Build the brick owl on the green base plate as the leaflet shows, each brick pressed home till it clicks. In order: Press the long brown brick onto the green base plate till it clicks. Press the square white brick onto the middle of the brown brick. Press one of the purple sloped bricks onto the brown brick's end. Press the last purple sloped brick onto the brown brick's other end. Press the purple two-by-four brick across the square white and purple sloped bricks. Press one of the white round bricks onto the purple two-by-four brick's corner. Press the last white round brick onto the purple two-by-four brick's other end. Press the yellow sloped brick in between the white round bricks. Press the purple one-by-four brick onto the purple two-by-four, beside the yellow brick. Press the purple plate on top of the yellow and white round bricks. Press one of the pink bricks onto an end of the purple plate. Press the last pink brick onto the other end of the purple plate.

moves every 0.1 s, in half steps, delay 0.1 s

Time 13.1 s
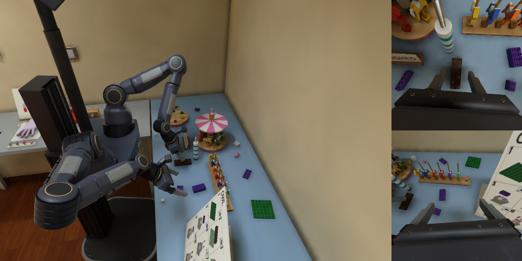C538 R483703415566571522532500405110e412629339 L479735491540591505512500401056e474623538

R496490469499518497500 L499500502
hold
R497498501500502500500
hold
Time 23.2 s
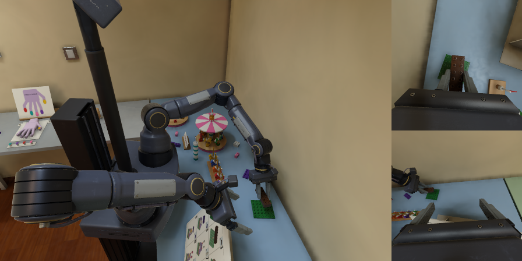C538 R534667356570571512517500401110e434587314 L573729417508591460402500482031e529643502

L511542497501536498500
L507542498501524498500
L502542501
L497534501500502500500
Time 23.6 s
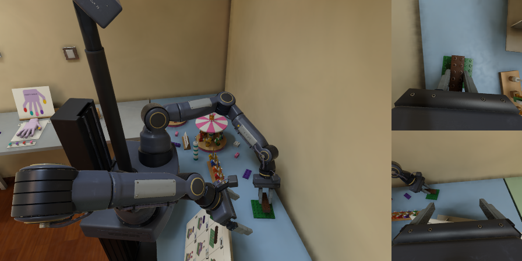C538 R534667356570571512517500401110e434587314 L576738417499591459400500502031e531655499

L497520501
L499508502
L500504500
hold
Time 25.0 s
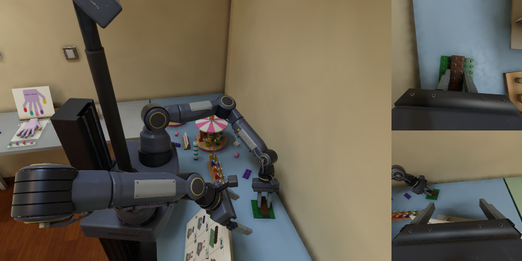C538 R534667356570571512517500401110e434587314 L575743416499591459400500503031e532659497

L498502499
L497502501
L499502502
L499502502
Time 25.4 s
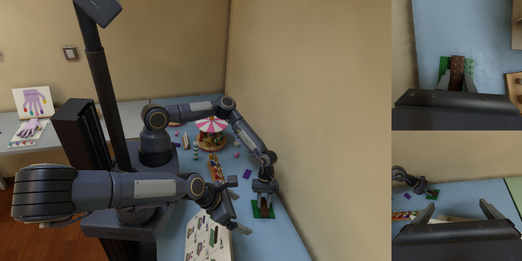C538 R534667356570571512517500401110e434587314 L575743415499591459400500503031e532659496

L497504501
L497504501
L497506501
L497508501
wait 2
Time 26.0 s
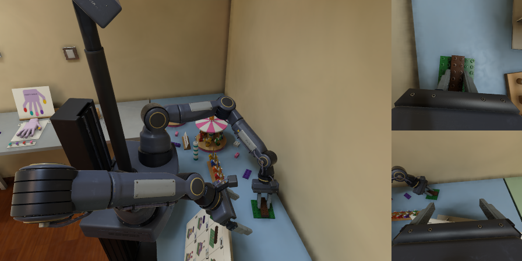C538 R534667356570571512517500401110e434587314 L575744415499591459400500503031e532660496

hold
hold
hold
L497504501
L497500501500500500513
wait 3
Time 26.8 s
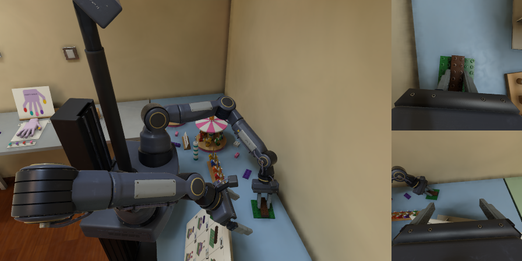C538 R534667356570571512517500401110e434587314 L575744415499591459400500503037e532659496

hold
hold
L498494499
L498484499
L498472499
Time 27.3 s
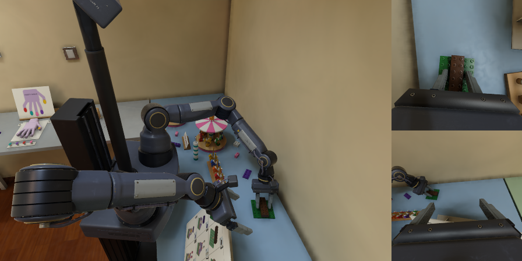C538 R534667356570571512517500401110e434587314 L575743415499591459400500503044e532659497

L499470496
L499474491
L498486493
L499494497
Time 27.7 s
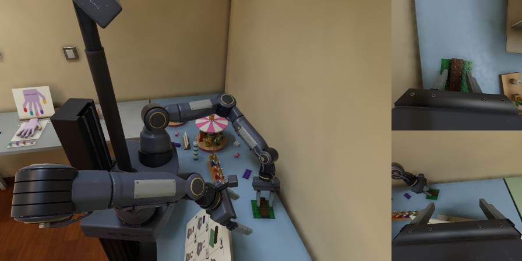C538 R534667356570571512517500401110e434587314 L575738414499591459400500503044e532656497

hold
L498498499500500500460
L497500501500500500460
L497500501500500500460
L499500502500500500463
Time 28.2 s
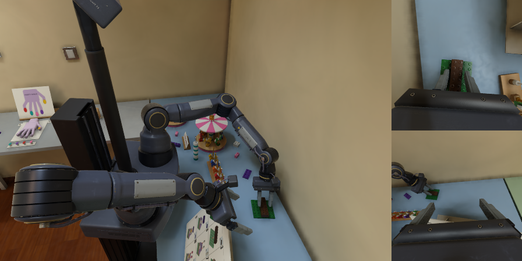C538 R534667356570571512517500401110e434587314 L575738414499591459400500503030e532656496

hold
L498498499
hold
hold
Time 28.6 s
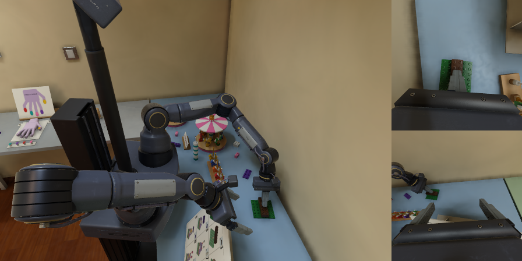C538 R534667356570571512517500401110e434587314 L575738414498591459400500503000e532656496

L499502502
L499508502
L497514501
L497518503
L497520503502500501500
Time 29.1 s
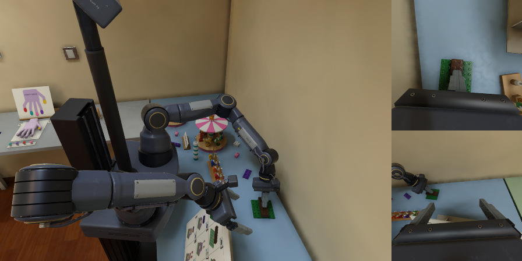C538 R534667356570571512517500401110e434587314 L575740414498591459400500503000e532657496

L494530504
L494538506504500501500
L493544508505500504500
L493542508
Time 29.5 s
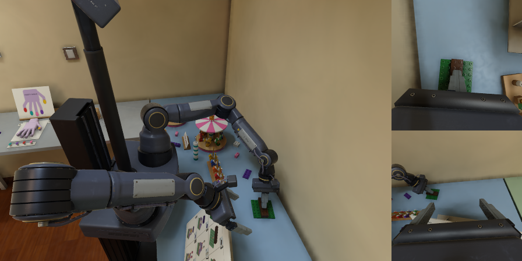C538 R534667356570571512517500401110e434586315 L575741414499591459400500503000e532658496

hold
hold
L494528504504500501500
L497514503502500501500
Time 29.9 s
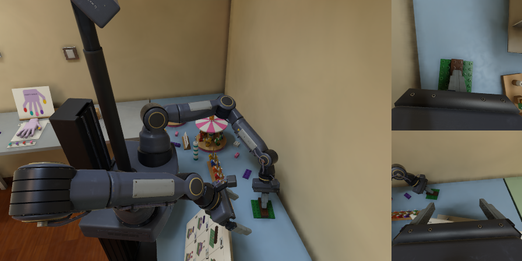C538 R534667356570571512517500401110e434586315 L575741414498591459400500504000e532658496

L499500502500500500500
L499486502
L499484502
L498486499
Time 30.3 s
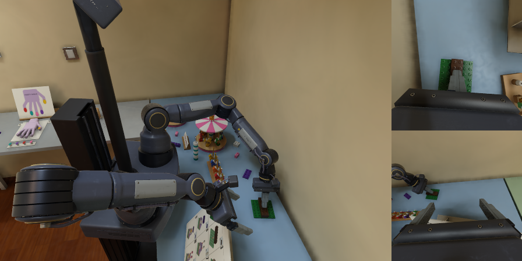C538 R534667356570571512517500401110e434587314 L575739414498591459400500504000e532658496

hold
hold
L497468501501498498500
L497438510503496499500
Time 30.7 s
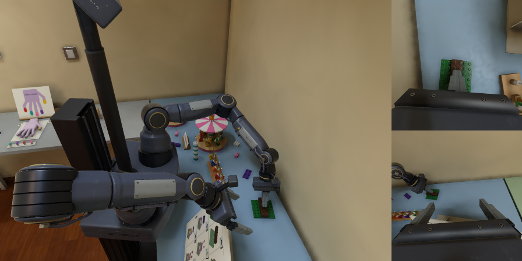C538 R534667356570571512517500401110e434587314 L575738414498591459400500503000e532656496

L493428540504488499500
L488438574508478501540
L485452603510472501540
L483466610512472502540
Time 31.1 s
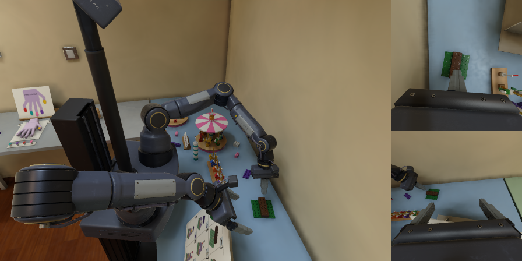C538 R534667356570571512517500401110e434587314 L574725424504593463400501492000e529645503

L481476616511472504540
L481480616511472504540
L479484615511472504531e446462556
L480486613511472504500
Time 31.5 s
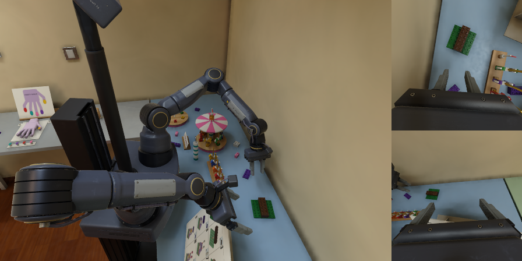C538 R534667356570571512517500401110e434587314 L570720448508596472404500471047e519633517

L481486616511472504500
L479488615511474506500
L479490617513472506500
L479490617512472508500
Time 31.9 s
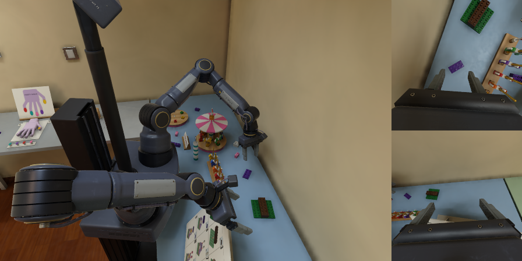C538 R534667356570571512517500401110e434587314 L566717473510598482412500453056e507625526

L479488617510472508500
L479490615508472507500
L478490619510472508500
L479488617510472508500
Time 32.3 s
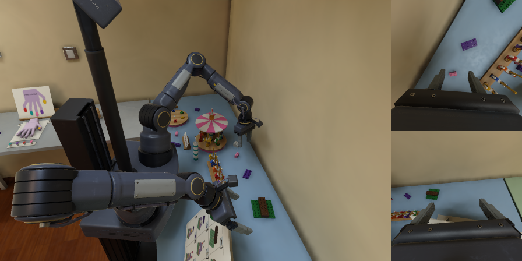C538 R534667356570571512517500401110e434587314 L562715497508599490423500436056e497619531

L477488615510472508500
L479490611508472509500
L479490603508476509500
L483494585506480506500
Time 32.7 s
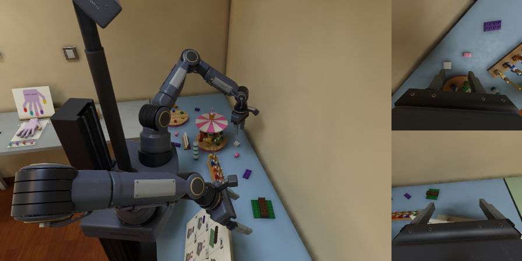C538 R534667356570571512517500401110e434587314 L558713521502600497438500422056e489616534

L488514551505486504500
L494532519
L497526501
hold
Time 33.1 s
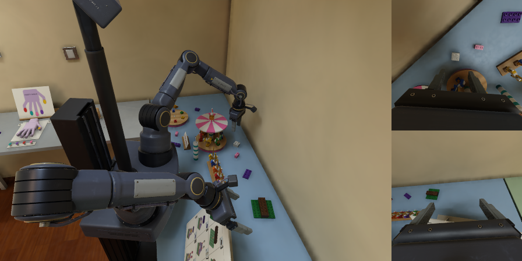C538 R534667356570571512517500401110e434587314 L556717530500600500444500417056e488618536

L498498499
hold
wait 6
L499498497
hold
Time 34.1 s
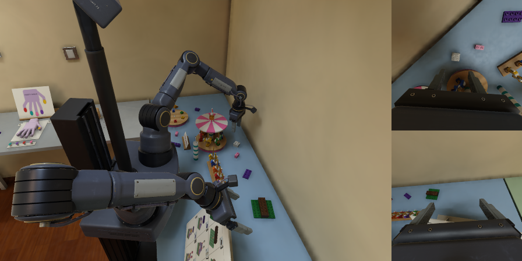C538 R534667356570571512517500401110e434587314 L556717530500600500444500417056e488619536

hold
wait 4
L505518497
L512540496
L516564495500502500500
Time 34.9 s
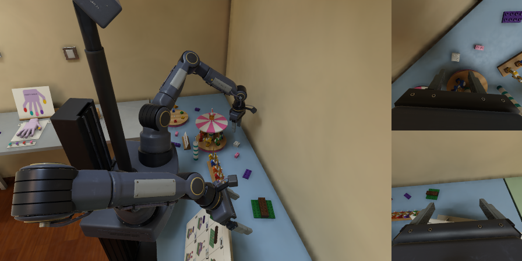C538 R534667356570571512517500401110e434587314 L556718530500600500444500417056e489620536

L516576497
L509580497
L505576497e519558506
L501564498
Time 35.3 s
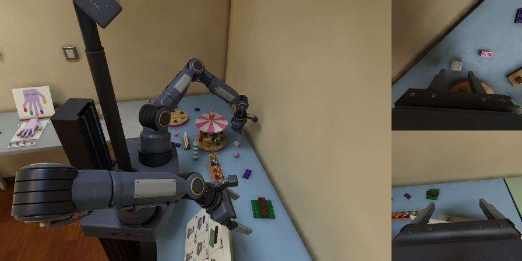C538 R534667356570571512517500401110e434587314 L560734529500600500444500417056e496630537

L498554499
L498538499500502500500
L498526499
L498512499
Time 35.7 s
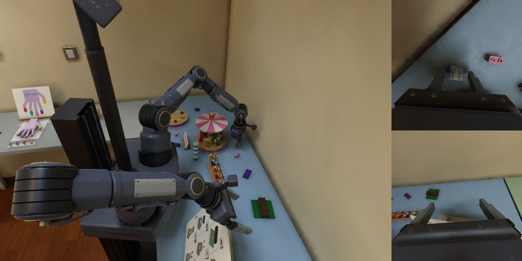C538 R534667356570571512517500401110e434587315 L560746529500600500443500418056e498639537

hold
L500498500
L500498500501500498460
L498498499501500498460
L498498499500500500460
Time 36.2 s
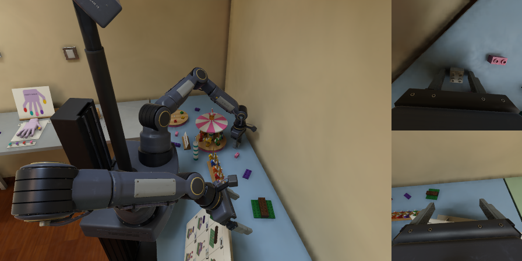C538 R534667356570571512517500401110e434587315 L560747529500600500443500418056e499641537

hold
L499498497498500499460
L498498499500500500465
hold
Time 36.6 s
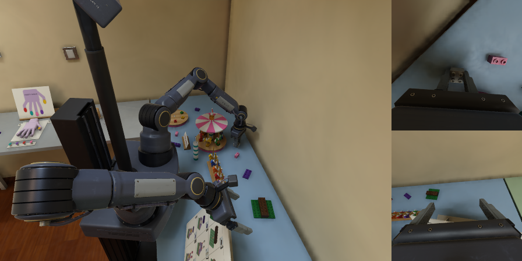C538 R534667356570571512517500401110e434587315 L560747529500600500443500418031e498641537

hold
hold
hold
L498468499500498500500
L497438495500494500500
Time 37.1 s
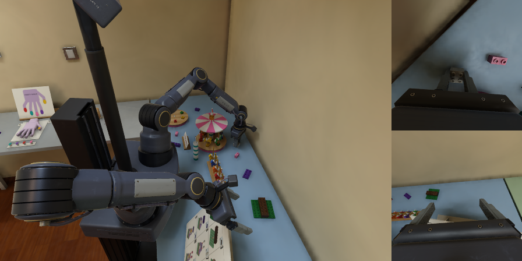C538 R534667356570571512517500401110e434587315 L560747529500600500443500418031e499641537

L492428479501482498500
L486440458500468500500
L481456441500462500500
L479470430500460500500
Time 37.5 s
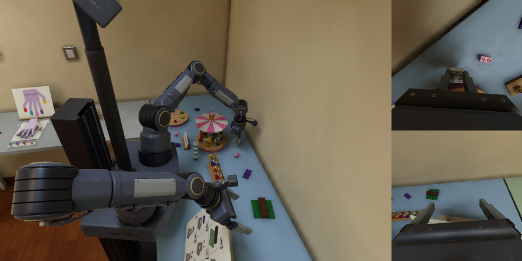C538 R534667356570571512517500401110e434587315 L559735525500600500453501411031e496630536

L477482427498462499500
L477488423498462499500
L476492425499462502500
L477494423499460502500
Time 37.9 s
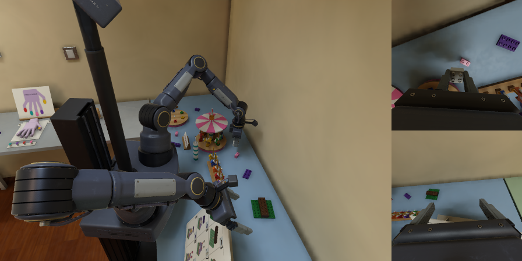C538 R534667356570571512517500401110e434587315 L554731510501600500480500402031e498622532

L479496424500460500500
L479498424500460500500
L483498423500462500500
L486500422500462500500
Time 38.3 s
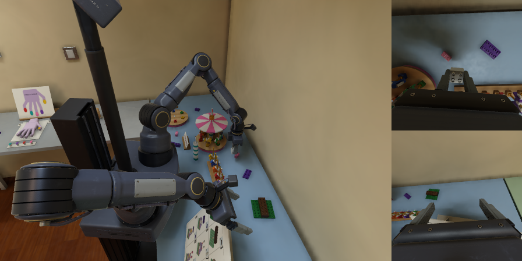C538 R534667356570571512517500401110e434587315 L550730494500600500509500400031e503617525

L490500421500460500500e533494462
L494498420500460500500e536500459
L501498420500460500500e538502456
L507498420500460500500
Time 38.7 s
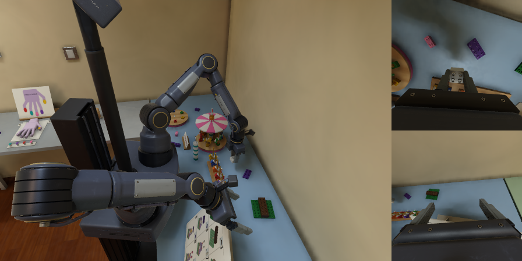C538 R534667356570571512517500401110e434587315 L548730478500600500536500407031e510615517

L512500420500460500500
L517498423500462500500
L520498427498462499500
L524498426498460499500
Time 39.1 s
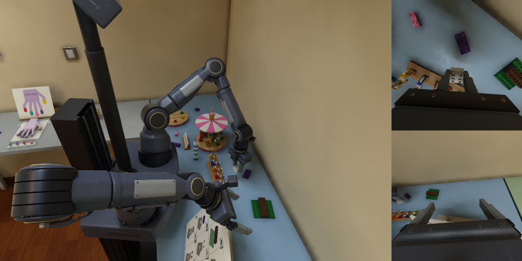C538 R534667356570571512517500401110e434587314 L551730461500600500560501420031e519616506

L528500427501460498500
L534498429501462498500
L537498432500462500500
L539498433500460500500
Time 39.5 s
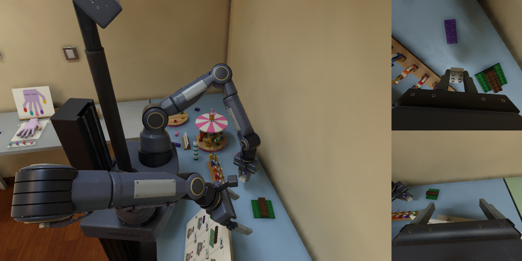C538 R534667356570571512517500401110e434587314 L557730446500600500581500441031e525618494

L539500433500460500500
L539500433501462498500
L539500433499462497500
L539500433498462499500
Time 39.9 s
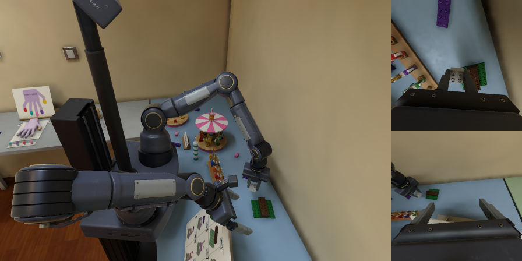C538 R534667356570571512517500401110e434587314 L565731432500600501594501466031e531623481

L538502437500462500500
L536508440500466500500
L523524461501478498500
L506536487
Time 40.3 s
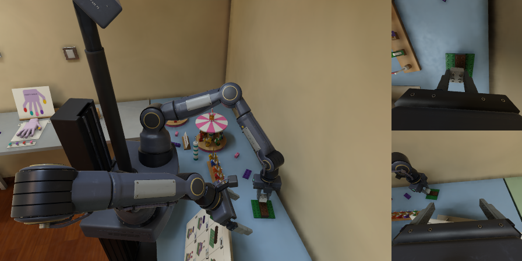C538 R534667356570571512517500401110e434587314 L574731418499600500600501493031e534629469

L499532502498498499500
L499520502498500499500
L499508502
L497504501
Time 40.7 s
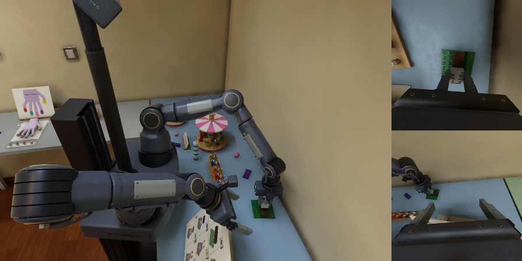C538 R534667356570571512517500401110e434587314 L575738416500600500600500497031e535634466

hold
hold
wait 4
L499498504
hold
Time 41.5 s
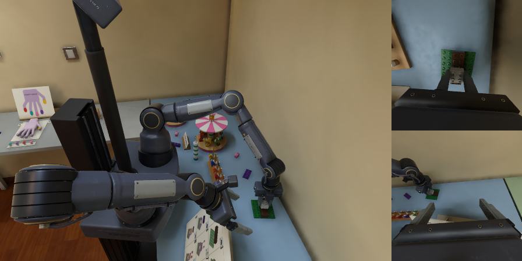C538 R534667356570571512517500401110e434587314 L575739416500600500600500496031e535634466

hold
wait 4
L499500504500498500500
L500504506
L500504506
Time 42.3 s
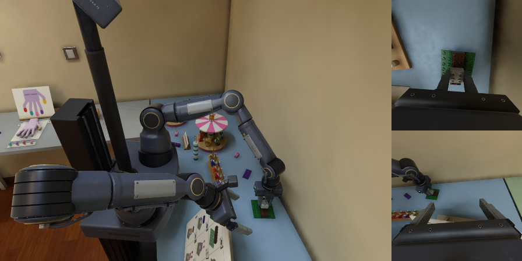C538 R534667356570571512517500401110e434587314 L575739416500600500600500497031e535634466

L501504504
L499502502
L499504502
L497502501
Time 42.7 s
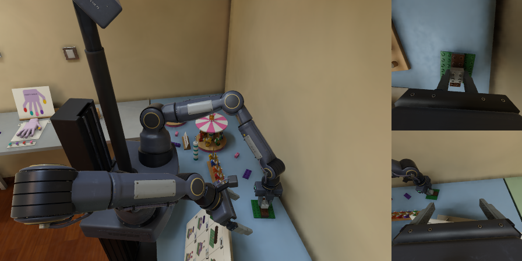C538 R534667356570571512517500401110e434587314 L575740417500600500600500497031e535635466

L497504501
L497506501
L497508501
L497514503
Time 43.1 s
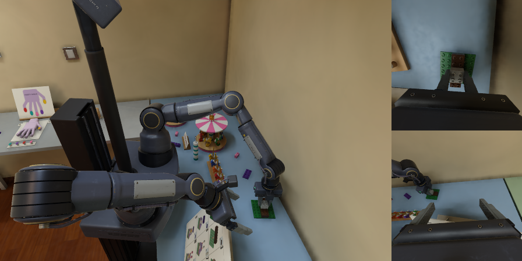C538 R534667356570571512517500401110e434587314 L575740417500600500600500497031e535635466

L497518503
hold
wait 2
L497506503
L497500501502500501513
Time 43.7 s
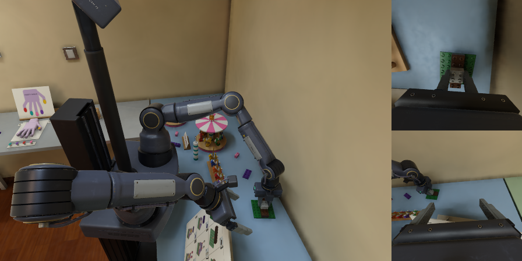C538 R534667356570571512517500401110e434587315 L575741417500600500600500497031e536636466

hold
L497500501
hold
L497498501500500500500
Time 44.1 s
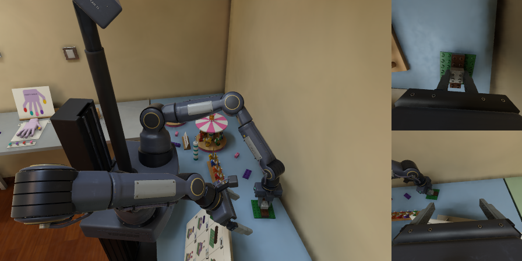C538 R534667356570571512517500401110e434587314 L575741417500600500600500497037e536636466

hold
hold
hold
L499468502
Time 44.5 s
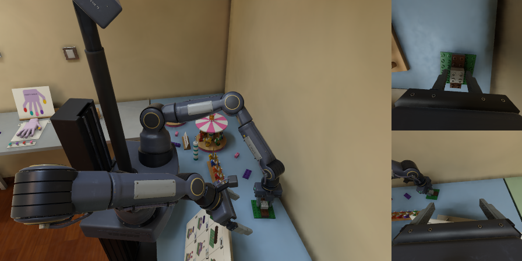C538 R534667356570571512517500401110e434587314 L575741417500600500600500497044e536636466

L499434504
L499406508503500499500
L495396515506502500512
L494390530508504501500
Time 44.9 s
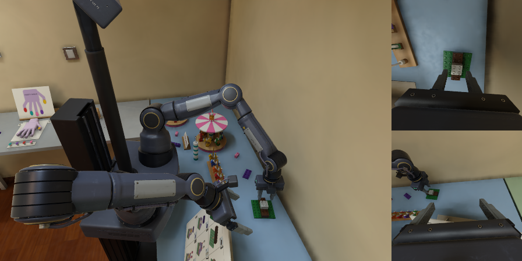C538 R534667356570571512517500401110e434587314 L575727418501600502600500497044e534628468

L493394546508504501500
L492404563506504500500
L490416577506504500500
L487430592508502501500
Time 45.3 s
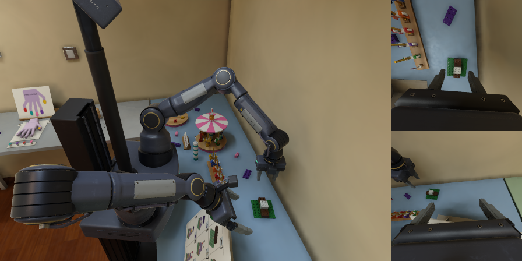C538 R534667356570571512517500401110e434587314 L574706428501600507600500494056e527613475

L484442600508502501500e461458563
L485454611508504501500
L484466613506504500500
L484476615506504500500
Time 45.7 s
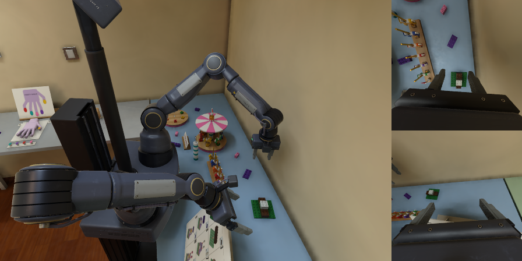C538 R534667356570571512517500401110e434587314 L571695449501599512600500492056e519603488

L483484616509502499500
L485490617509502499500
L484494619508504501500
L484496615506504500500
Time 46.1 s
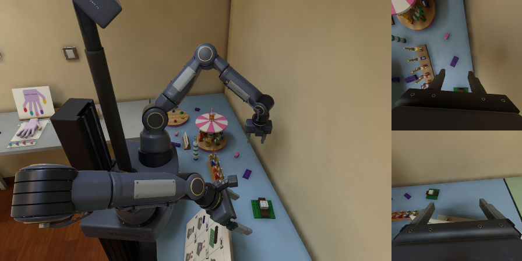C538 R534667356570571512517500401110e434587314 L568692474502598518599500490056e509597499

L482498618507502498500
L480498613509502499500
L477498615509504499500
L474498611506504500500
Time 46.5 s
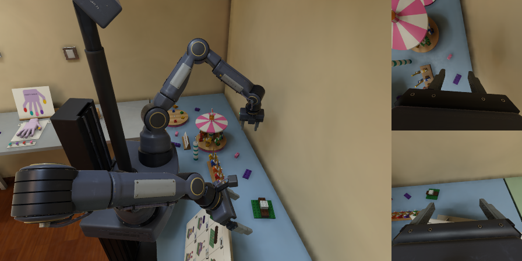C538 R534667356570571512517500401110e434587314 L565691498503597523599500487056e500594506

L471498615506502500500
L468498616509502499500e460494531
L468498603509504499500
L479498565
